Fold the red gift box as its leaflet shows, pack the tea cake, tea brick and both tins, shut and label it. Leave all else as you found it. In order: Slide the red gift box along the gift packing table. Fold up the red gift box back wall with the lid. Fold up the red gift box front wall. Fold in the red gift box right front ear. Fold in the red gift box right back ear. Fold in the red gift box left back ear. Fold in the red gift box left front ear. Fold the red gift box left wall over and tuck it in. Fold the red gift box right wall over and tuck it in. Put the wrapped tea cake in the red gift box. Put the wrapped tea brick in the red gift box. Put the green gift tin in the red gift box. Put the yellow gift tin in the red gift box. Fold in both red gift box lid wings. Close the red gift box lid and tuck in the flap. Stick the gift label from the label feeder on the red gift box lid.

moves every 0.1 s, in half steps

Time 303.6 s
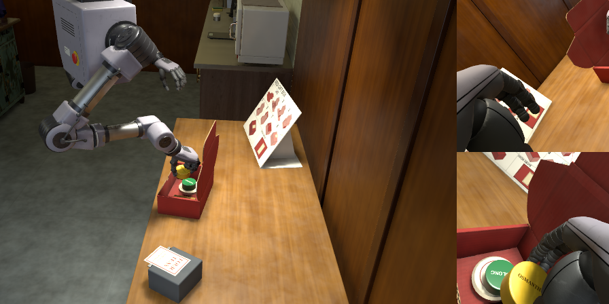C529 R467715594494599511584499554048t514512625i523576625m505575625r488543556l472541551e378654543 L445679713528594481422534553052t515487624i524419625m505420626r486419621l465419609e344668707

R502500449474492486500t503516498
R502498468482496491500
R501498484
hold
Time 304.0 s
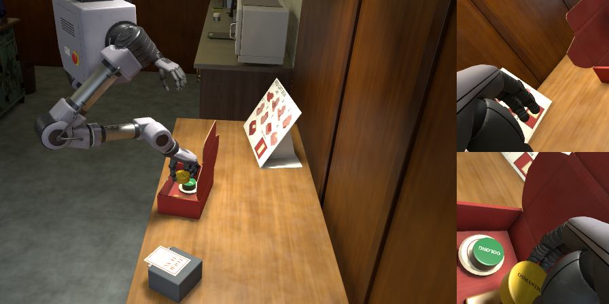C529 R467715587500600500583500556048t516512625i523576625m505575625r488543556l472541551e376650540 L445679713528594481422534553052t515487624i524419625m505420626r486419621l465419609e344668707

hold
hold
R503524499498498499500t500516498
R504550498
R503568499500498500500
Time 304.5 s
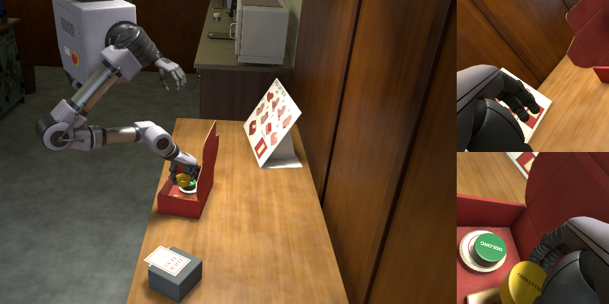C529 R468720587500600500582500557048t515512625i523576625m505575625r488543556l472541551e378652540 L445679713528594481422534553052t515487624i524419625m505420626r486419621l465419609e344668707

R502576501
R500566500
R500550500
R500532500
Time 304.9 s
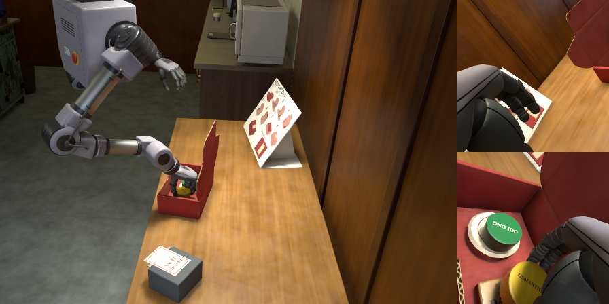C529 R468732587500600500582500557048t514512625i523576625m505575625r488543556l472541551e381655541 L445679713528594481422534553052t515487624i524419625m505420626r486419621l465419609e344668707

R500518500
R500508500
hold
hold
Rt501512499i500494500m500494499
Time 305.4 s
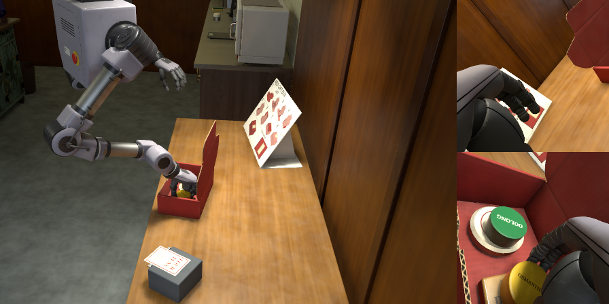C529 R468736587500600500582500557048t514512625i523576625m505575625r488543556l472541551e382656541 L445679713528594481422534553052t515487624i524419625m505420626r486419621l465419609e344668707

Rt500504500i500498500m500498500
Rt500499500i500500499m500501500
Ri500501500
Ri500501500
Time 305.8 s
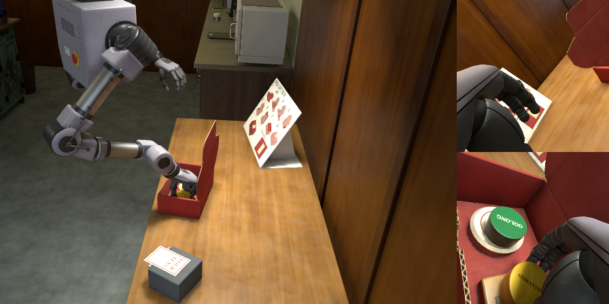C529 R468736587500600500582500557051t514510625i523577625m505576626r488543556l472541551e382656541 L445679713528594481422534553052t515487624i524419625m505420626r486419621l465419609e344668707

Rt500499500i500501500m500501500
Rt500497500i500503500m500503500
Rt500494500i501507500m500509500r500499503l500499502
Rt501496500i501507500r500498506l501498505
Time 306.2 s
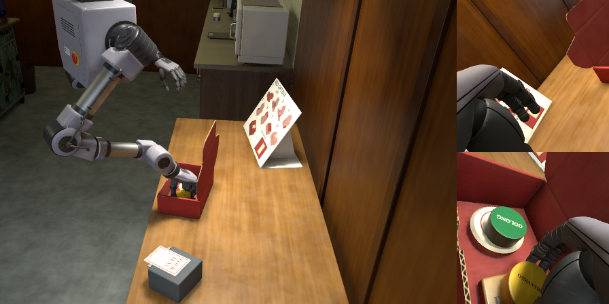C529 R468736587500600500582500557058t514508625i524581626m505580626r488542556l472540551e382656541 L445679713528594481422534553052t515487624i524419625m505420626r486419621l465419609e344668707

Rt501499500r500498508l501497505
Rt500502500l500498506
Rt500502500r500500504
Rl500500503
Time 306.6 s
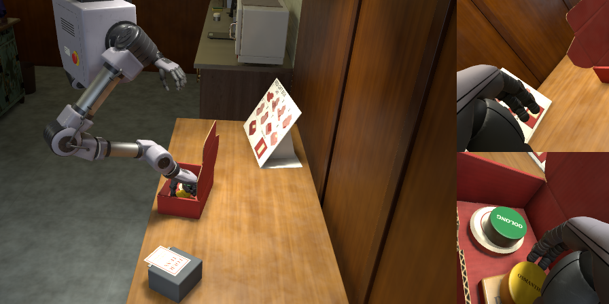C529 R468736587500600500582500557064t515507625i524585625m505585626r489540564l473537557e382656541 L445679713528594481422534553052t515487624i524419625m505420626r486419621l465419609e344668707

Rr500500502
R500498500
R500488500
R500474500
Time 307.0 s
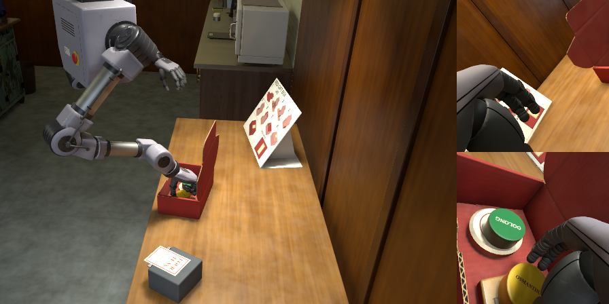C529 R468734587500600500582500557063t515508625i524585625m505585626r489540566l473538559e381656541 L445679713528594481422534553052t515487624i524419625m505420626r486419621l465419609e344668707

R500450500
R499432497498498499500
R500440486488492492500
R502458475478486486500
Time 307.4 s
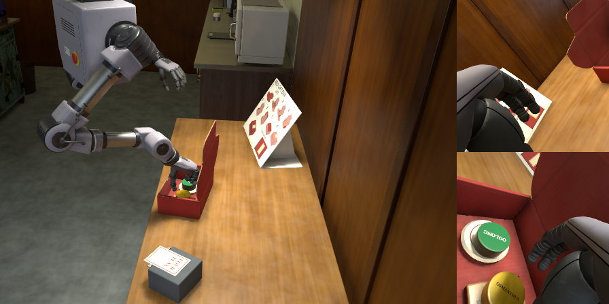C529 R468722585504600494580501560063t515508625i524585625m505585626r489540566l473538559e378652540 L445679713528594481422534553052t515487624i524419625m505420626r486419621l465419609e344668707

R503470469472482484500
R504474467469480485500
R502478463468480487500
R501480465468482487500
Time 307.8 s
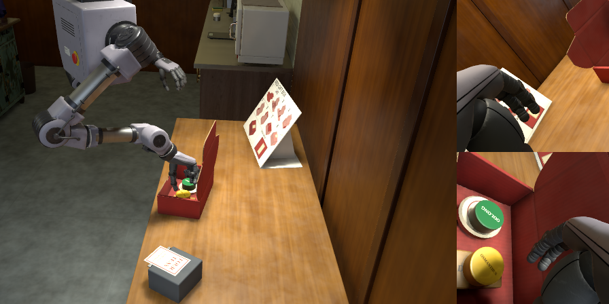C529 R469717577516595474571507571063t515508625i524585625m505585626r489540566l473538559e375649541 L445679713528594481422534553052t515487624i524419625m505420626r486419621l465419609e344668707

R501484465467482488500
R501486465468482491500
R499488464467480493500
R499490464465480495500
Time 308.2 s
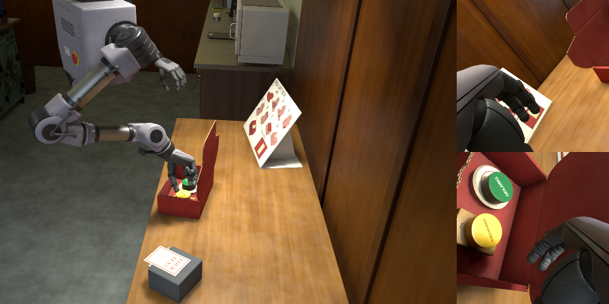C529 R470713569528585455561521577063t515508625i524585625m505585626r489540566l473538559e372647541 L445679713528594481422534553052t515487624i524419625m505420626r486419621l465419609e344668707

R498492466465482495500
R499494468467482496500
R497494467465482499500
R498496466465482499500
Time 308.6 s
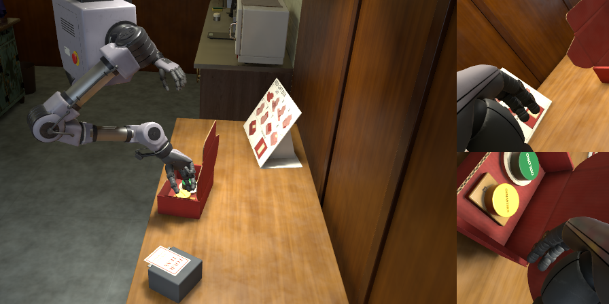C529 R470711561536571440551539577063t515508625i524585625m505585626r489540566l473538559e371645542 L445679713528594481422534553052t515487624i524419625m505420626r486419621l465419609e344668707

R499498468467482500500
R498498470466480502500
R497498472467480503500
R497500472467482503500
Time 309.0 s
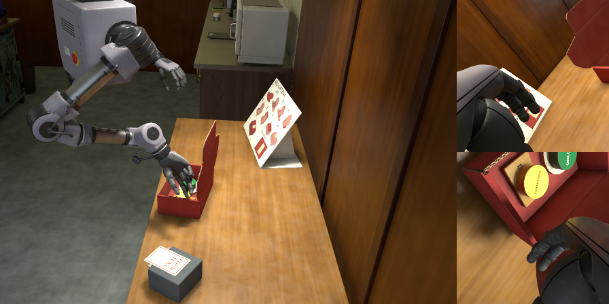C529 R470710555544558431541555573063t515508625i524585625m505585626r489540566l473538559e370645541 L445679713528594481422534553052t515487624i524419625m505420626r486419621l465419609e344668707

R497500472466482502500
R498500473465480503500
R497502475466480505500
R497500475468480506500
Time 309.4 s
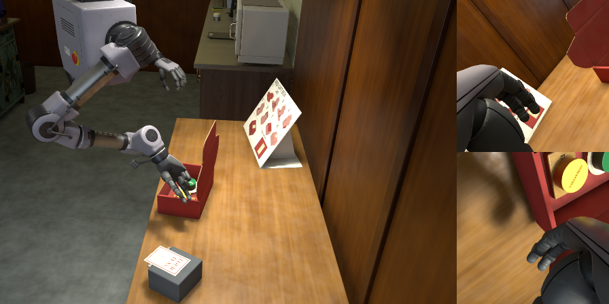C529 R469710549553541426530573561063t515508625i524585625m505585626r489540566l473538559e371644540 L445679713528594481422534553052t515487624i524419625m505420626r486419621l465419609e344668707

R496500476467482507500
R497502479467482507500
R499502480467482507500
R497502479467482507500
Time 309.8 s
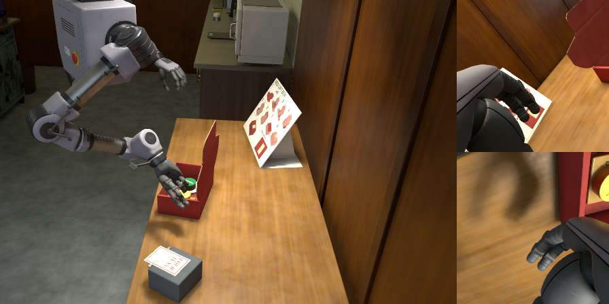C529 R469709544563524426517589543063t515508625i524585625m505585626r489540566l473538559e371644539 L445679713528594481422534553052t515487624i524419625m505420626r486419621l465419609e344668707

R497502482467480507500
R497502482467480507500
R497502482467482507500
R496502483467482507500
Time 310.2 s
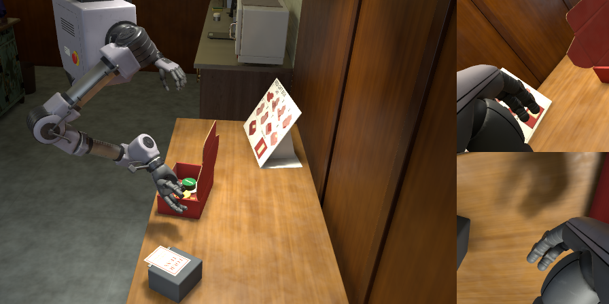C529 R469709540572510432507597521063t515508625i524585625m505585626r489540566l473538559e372644538 L445679713528594481422534553052t515487624i524419625m505420626r486419621l465419609e344668707

R497504486469482508500
R497504486467482510500
R497502486467482510500
R496500488469482508500
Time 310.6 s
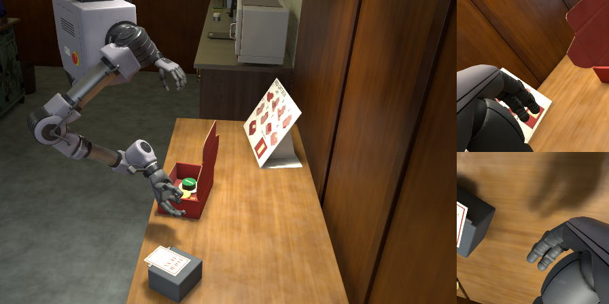C529 R469710537581500441499600498063t515508625i524585625m505585626r489540566l473538559e373645537 L445679713528594481422534553052t515487624i524419625m505420626r486419621l465419609e344668707

R496502488467482510500
R498502489467482510500
R496502491467482510500
R495502492470484509500
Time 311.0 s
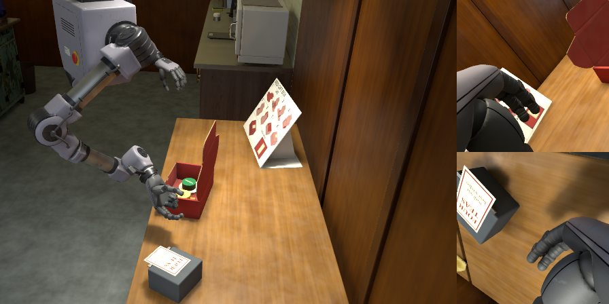C529 R468710536588493453494596474063t515508625i524585625m505585626r489540566l473538559e374645535 L445679713528594481422534553052t515487624i524419625m505420626r486419621l465419609e344668707

R496502495481490504500
R498500499493496500500
R500500500
hold
R500500500499498502500
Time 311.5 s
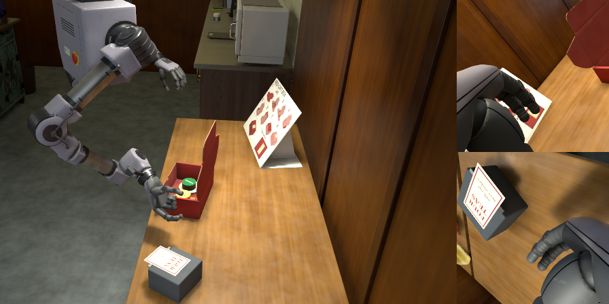C529 R468710535590491457494594468063t515508625i524585625m505585626r489540566l473538559e375645535 L445679713528594481422534553052t515487624i524419625m505420626r486419621l465419609e344668707

R499502497487492506500
R496502495474486507500
R494502494469482508500
R492502495467482510500
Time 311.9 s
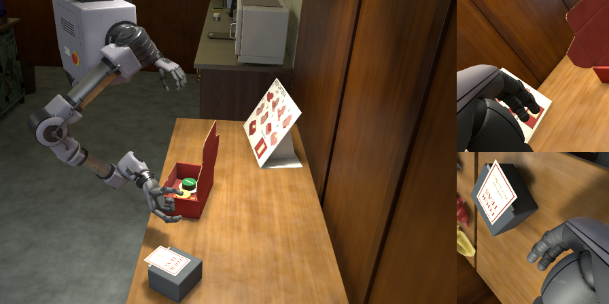C529 R467710535594490466493588453063t515508625i524585625m505585626r489540566l473538559e375644534 L445679713528594481422534553052t515487624i524419625m505420626r486419621l465419609e344668707

R490502496466482512500
R492502497467482510500
R492504497467482510500
R491504499466482509500
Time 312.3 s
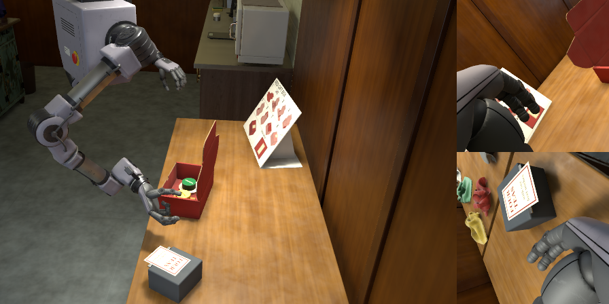C529 R466711535598491482494573432063t515508625i524585625m505585626r489540566l473538559e376644532 L445679713528594481422534553052t515487624i524419625m505420626r486419621l465419609e344668707

R490504501467482510500
R490504501469482508500
R488504500469482508500
R487504501467482510500
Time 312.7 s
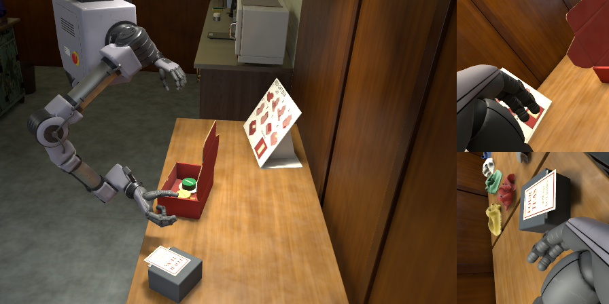C529 R464712536600495497500555416063t515508625i524585625m505585626r489540566l473538559e376643530 L445679713528594481422534553052t515487624i524419625m505420626r486419621l465419609e344668707

R488504504467482510500
R488506504467482507500
R488506504467482507500
R487508506469480508500
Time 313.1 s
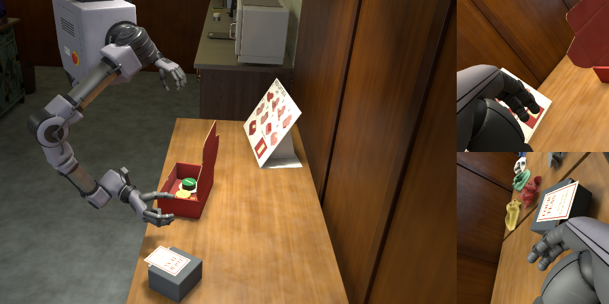C529 R461713537599502511509533406063t515508625i524585625m505585626r489540566l473538559e377643529 L445679713528594481422534553052t515487624i524419625m505420626r486419621l465419609e344668707

R484508506469480508500
R484508506467482507500
R484508506467482507500
R484510506469480508500
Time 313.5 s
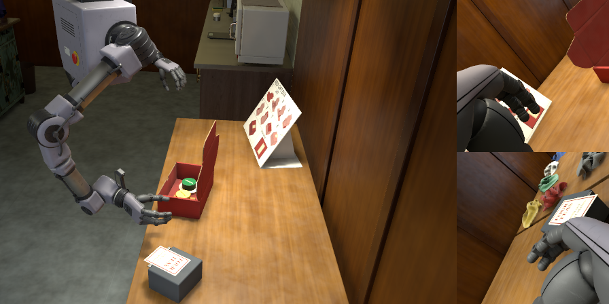C529 R457715539597512523521510403063t515508625i524585625m505585626r489540566l473538559e378642528 L445679713528594481422534553052t515487624i524419625m505420626r486419621l465419609e344668707

R484512506469480508500
R484512506468480506500
R483512508468480506500
R483512508468480506500
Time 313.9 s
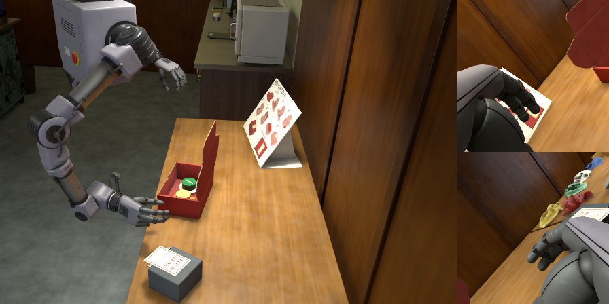C529 R454718541592524532536489407063t515508625i524585625m505585626r489540566l473538559e379642526 L445679713528594481422534553052t515487624i524419625m505420626r486419621l465419609e344668707

R483512508468478506500
R483514508468478506500
R481516507469478504500
R481516507469478504500
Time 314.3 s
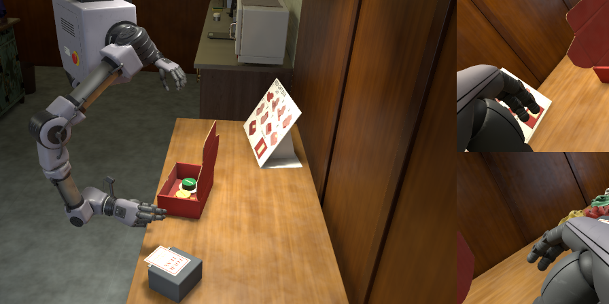C529 R450722543585535539550470419063t515508625i524585625m505585626r489540566l473538559e381641524 L445679713528594481422534553052t515487624i524419625m505420626r486419621l465419609e344668707

R484516506467478503500
R484516506468478501500
R484518506470476502500
R484518506468476501500
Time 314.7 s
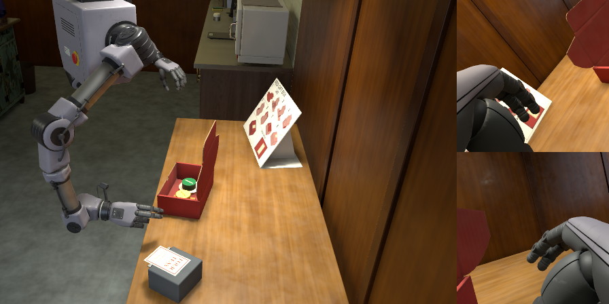C529 R446726544577546543563454438063t515508625i524585625m505586626r489540566l473538559e383642522 L445679713528594481422534553052t515487624i524419625m505420626r486419621l465419609e344668707

R488518504469478499500
R490520505469478499500
R491520504469476499500
R489518502469476499500
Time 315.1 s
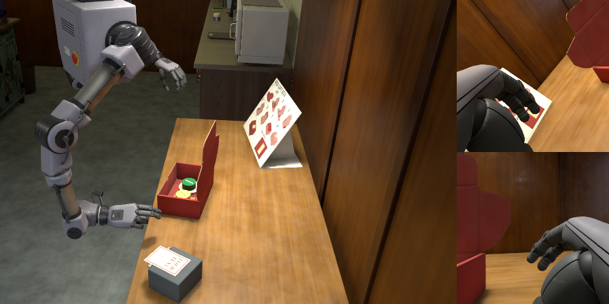C529 R443730545570556544571441461063t515508625i524585625m505585626r489540566l473538559e386643521 L445679713528594481422534553052t515487624i524419625m505420626r486419621l465419609e344668707

R490520501469476497500
R494522501470476495500
R497520501472476496500
R500520500470476495500
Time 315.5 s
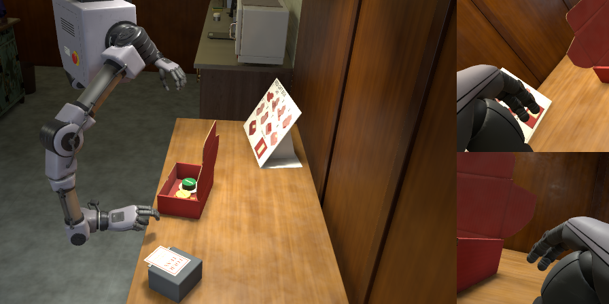C529 R441735546564564542574433488063t515508625i524585625m505585626r489540566l473538559e390645518 L445679713528594481422534553052t515487624i524419625m505420626r486419621l465419609e344668707

R502522497471478493500
R504522498472478492500
R504516498478482493500
R504510498486488496500
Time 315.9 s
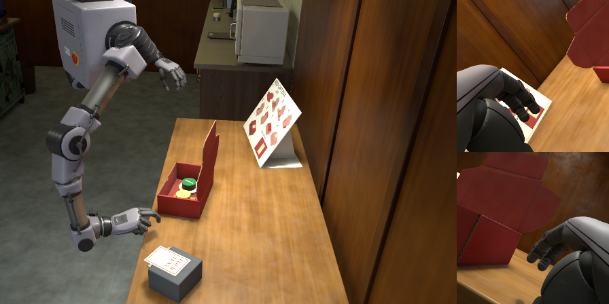C529 R441739545562568539570430511063t515508625i524585625m505585626r489540566l473538559e395647517 L445679713528594481422534553052t515487624i524419625m505420626r486419621l465419609e344668707

R501506498493494500500
R500502500497498501500
hold
hold
hold
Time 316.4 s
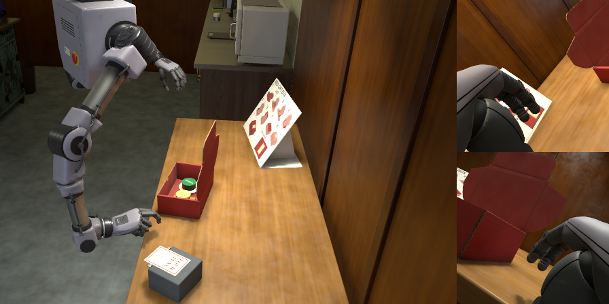C529 R442740545561569538569430517063t515508625i524585625m505586626r489540566l473538559e396647517 L445679713528594481422534553052t515487624i524419625m505420626r486419621l465419609e344668707

Lt516494501i501490500m500495501r500499500
Lt542471493i503472495m500482501r499488501l499496499
Lt553448477i505454484m500456497r498473499l497484496
Lt536432460i505456479m500443484r496454489l494473489
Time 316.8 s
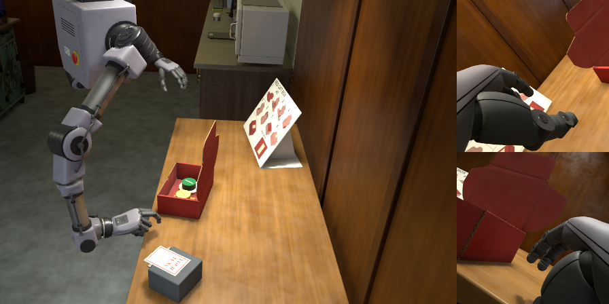C529 R442740545561569538569430517063t515508625i524585625m505586626r489540566l473538559e396647517 L445679713528594481422534553051t566451612i527382617m505388627r484400622l463409607e344668707

Lt502436457i503470481m500453480r495451477l493469482
Lt484458471r497471484l495478484
Lt484481488i501492492m500490491r499489491
Lt492496500i500499499m500503502r500496497l499494494
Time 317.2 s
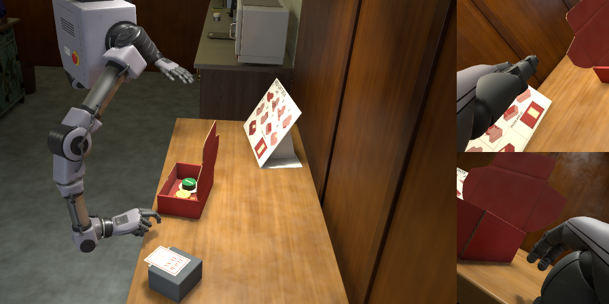C529 R442740545561569538569430517063t515508625i524585625m505586626r489540566l473538559e396647517 L445679713528594481422534553027t558398576i530360600m505352607r481362604l457382590e344668707

Lt495507509i499506506m500548520r502523514l501505504
Lt490514515i498521517m500596500r507577511l509539516
Lt481519515i497526518m500596458r508600473l516576498
Lt481516510m500558442r505571444l514572463
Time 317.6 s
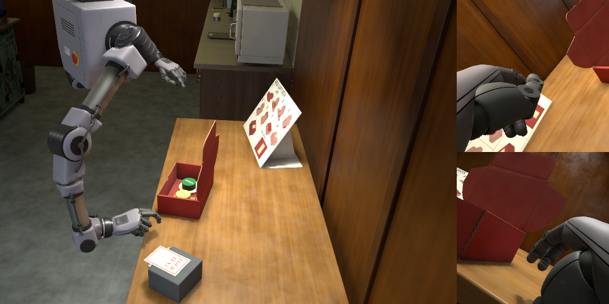C529 R442740545561569538569430517063t515508625i524585625m505586626r489540566l473538559e396647517 L445679713528594481422534553000t548411590i528378615m505446608r488437613l466423604e344668707

Lt486511505i499511506r501525446l508540451
Li499505502m500501487l501509468
Lt497503502m500500493r500500492l500500490
R500498500 Lt498501501m500499495l500500497
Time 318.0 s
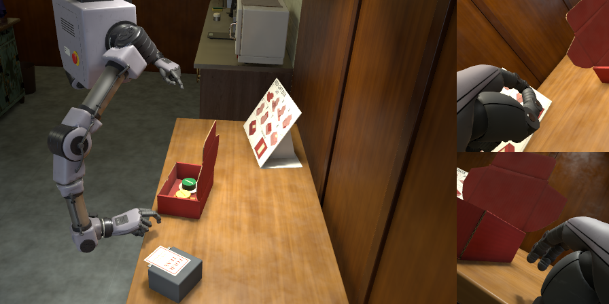C529 R442740545561569538569430517063t515508625i524585625m505586626r489540566l473538559e396647517 L445679713528594481422534553000t533422595i526390621m505461566r489462559l473464556e344668707

R496482500 L500506504505500496500
R493468500 L500516512512498493500t500500499
R506468499506506499500 L500528519520496487500t500500499
R528474501512514496500 L500538526526496481500
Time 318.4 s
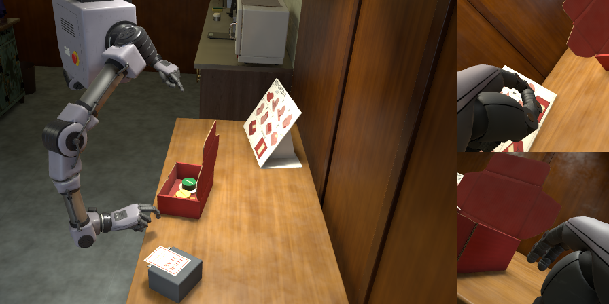C529 R443734545563568538569429513063t515508625i524585625m505586626r489540566l473538559e394642514 L445683716535593491424534555000t533422595i526390621m505460564r489463559l473464555e341668705

R547474501518522495500 L499540531530496479500
R555470499522526495500 L499540531532494480500
R554468497523528493500 L501540529532494480500
R555468495523528493500 L502540527532494480500
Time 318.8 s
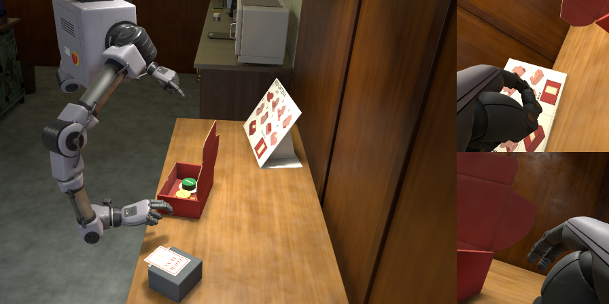C529 R454727544572559535566426489063t515508625i524585625m505586626r489540566l473538559e394642514 L446691723549586513427532560000t533422594i526390621m505460564r489463559l473464555e335669698

R552468493525528495500 L499538528532494480500
R549468491527528496500 L497538527533492481500
R546468487528528494500 L496536526533490481500
R542470486528528494500 L497534524532490483500
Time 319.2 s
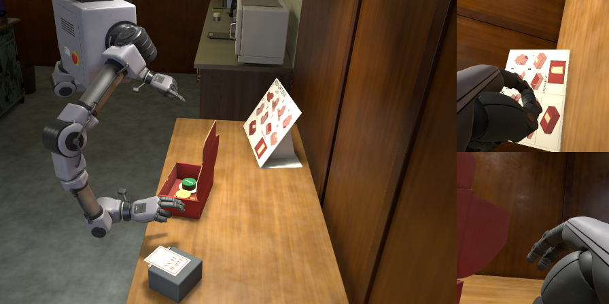C529 R465720542581550531559429462063t515508625i524585625m505586626r489540566l473538559e393642515 L446699730558573536427528563000t533422594i526390621m505460564r489463559l473464555e332671690

R540470485525526495500 L498532522533490485500
R537472486527526496500 L499530521533490485500
R535474482527526496500 L498524515525492487500
R531476482527524496500 L496516510516494494500
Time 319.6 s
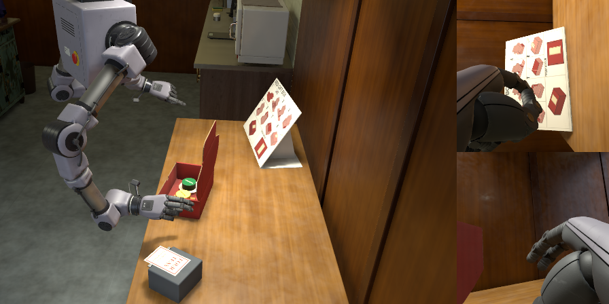C529 R472715539586544525549436441063t515508625i524585625m505586626r489540566l473538559e393643515 L445704734562559552426522563000t533422594i526390621m505460564r489463559l473464555e331673681

R528478482528524497500 L498506506508496498500
R528480482528524497500 L502502501503498499500
R520486487523520498500
R514490490515514498500
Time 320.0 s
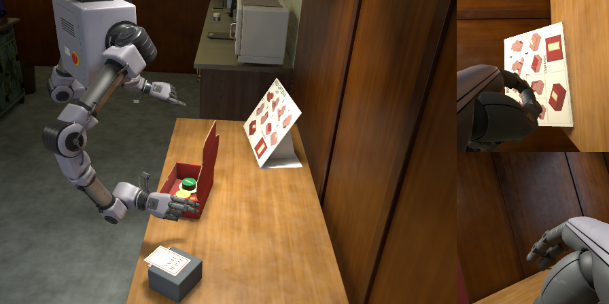C529 R478710535591537518536450421063t515508625i524585625m505586626r489540566l473538559e393643515 L445704735561556555425521563000t533422594i526390621m505460564r489463559l473464555e332673680

R506496494508508498500
hold
R500500500500500500500
hold
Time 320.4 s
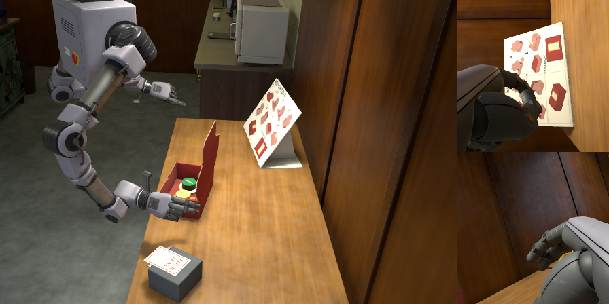C529 R479710534592536517534451419063t515508625i524585625m505586626r489540566l473538559e393643516 L445704735561557555425521563000t533422594i526390621m505460564r489463559l473464555e332673680

Ri500501500
Rt516507501i501510499m500504500r500499501
Rt543531494i503528494m500516501r500500518l500499506
Rt554556477i505544482m500540496r499523546l499507528
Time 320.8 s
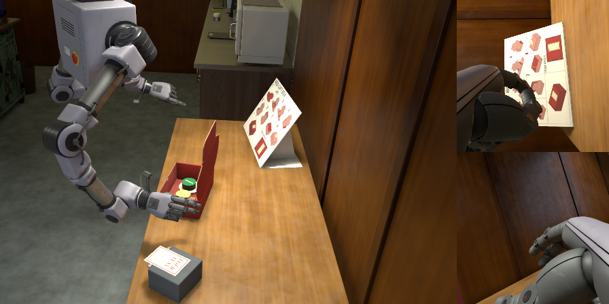C529 R479710534592536517534451420062t546524624i526605623m505596627r489539577l473537563e393643515 L445704735561557555425521563000t533422594i526390621m505460564r489463559l473464555e332673680

Rt536572460i504541478m500556482r494574547l492543544
Rt499568456i503524484m500548476r491600513l484579523
Rt485543471i501510492r493579486l484576496
Ri501506494m500505495r497530486l492537487
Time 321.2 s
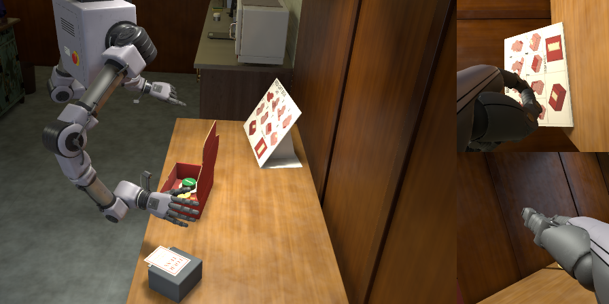C529 R479710534592536517534451420032t564597578i530637603m505650605r481634607l459608597e393643515 L445704735561557555425521563000t533422594i526390621m505460564r489463559l473464555e332673680

Rt492504500i500501499m500489509r500504497l498508493
Rt494493509i499490509m500449523r503472516l502492506
Rt489486515i498481515m500404500r507422508l509461513
Rt481480515i497478515m500407457r508403468l515426492
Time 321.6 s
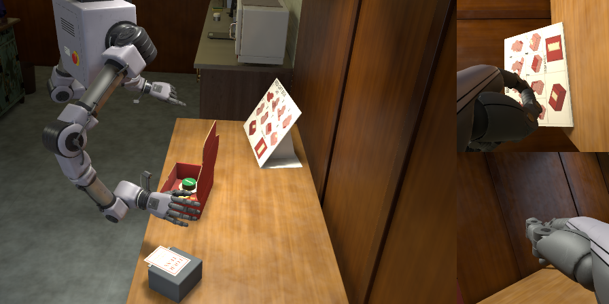C529 R479710534592536517534451420000t551592587i528626613m505572621r486582620l463591603e393643515 L445704735561557555425521563000t533422594i526390621m505460564r489463559l473464555e332673680

Rt481486509m500443442r505431443l514431460
Rt486490504i499492504r501477449l507462455
Rt493494502i499493504m500498487l501493470
Rm500500493r500502493
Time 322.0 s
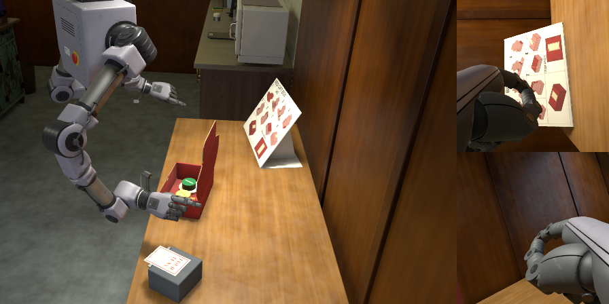C529 R479710534592536517534451420000t534579594i527613620m505539568r489537561l473536557e393643515 L445704735561557555425521563000t533422594i526390621m505460564r489463559l473464555e332673680

Rt499499500m500501495r500500497l500501495
Rt499500501r500500498 B500501495
B499502485
B498504474
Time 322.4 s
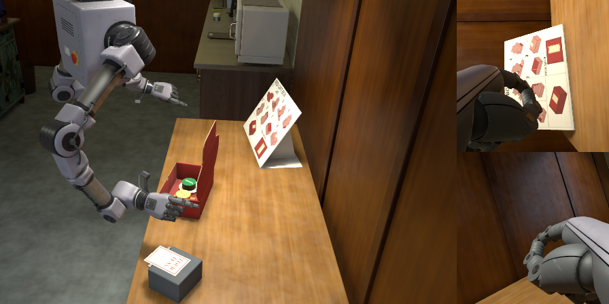C529 R476710532592536514532451419000t532578595i526610622m505540564r489537559l473536554e391643516 L448704734563557553427521565000t533422594i526390621m505460564r489463559l473464555e332673681

B497506463
Rt500500499 B496507454
B495508445
B495510437
